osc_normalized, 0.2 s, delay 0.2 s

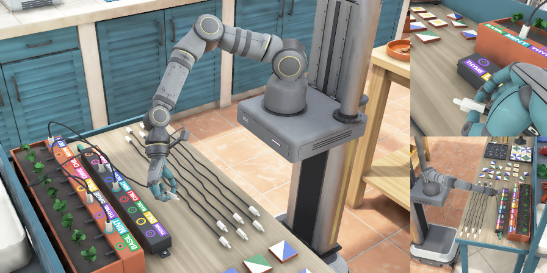R 551 149 51, -26 49 -83, 90 43 -3, 4, tips 14 26 91, 16 46 91, 6 37 57. Base. Camera 954 982 841, -44 -72 -54, -85 52 0

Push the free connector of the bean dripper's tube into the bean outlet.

[0.039, -0.069, 0.183, -0.186, -0.130, 0.044, 1.00, 0.000, 0.000, 0.000, 0.000, 0.000, 0.000, 0.000, 0.000, 0.000, 0.000, 0.000, 0.000]
